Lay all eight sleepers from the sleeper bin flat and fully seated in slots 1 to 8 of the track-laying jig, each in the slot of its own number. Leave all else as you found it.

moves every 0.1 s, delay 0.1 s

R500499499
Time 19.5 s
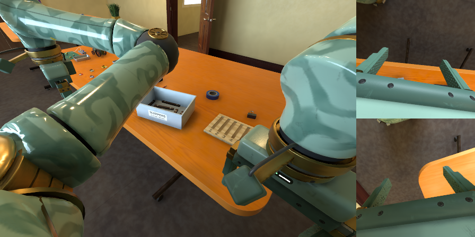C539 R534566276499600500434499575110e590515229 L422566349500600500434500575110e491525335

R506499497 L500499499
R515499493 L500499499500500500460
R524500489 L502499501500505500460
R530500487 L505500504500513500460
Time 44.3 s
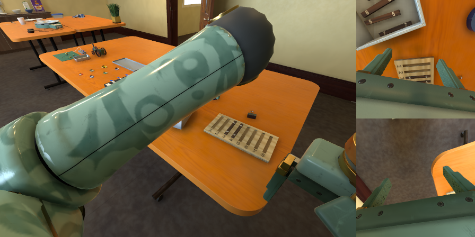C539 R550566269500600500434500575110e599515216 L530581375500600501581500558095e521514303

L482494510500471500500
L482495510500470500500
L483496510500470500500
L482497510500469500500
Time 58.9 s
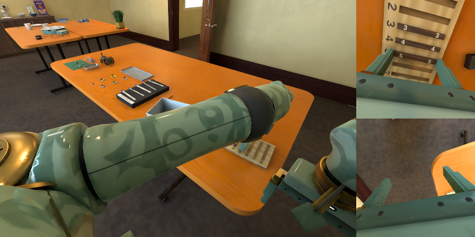C539 R558586276500600500434500575110e603526220 L571616355490599505562502578089e529538301

L499502499495500492500
L499501500496500494500
L499500500
hold
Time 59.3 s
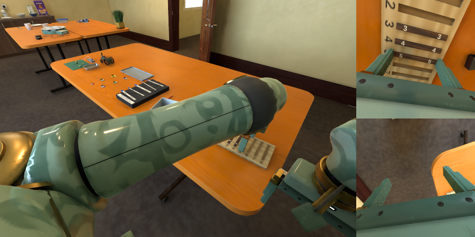C539 R558586276500600500434500575110e603526220 L571617355501600499562500579089e529535302

L500500500500500500500
hold
hold
L499500500500500500510
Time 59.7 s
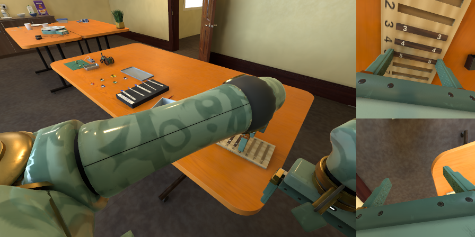C539 R558586276500600500434500575110e603526220 L571617355501600499562500579089e529535302

L499500500500500500506
L500500500
hold
L497494501
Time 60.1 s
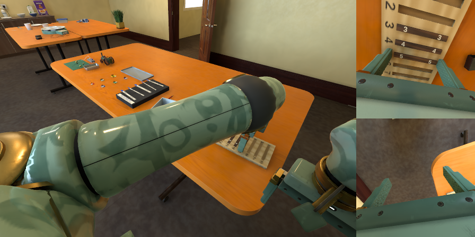C539 R558586276500600500434500575110e603526220 L570617355501600499562500579095e529535302

L492483504
L484476511500495500500
L472478519500487500500
L464483525500478500500
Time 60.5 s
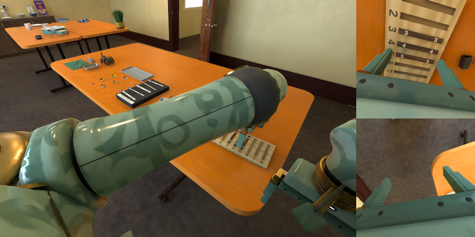C539 R558586276500600500434500575110e603526220 L567612357501600499560500580095e528530302

L463485526500473500500e491485511
L463485526500470500500
L463485525500470500500
L463486525500470501500
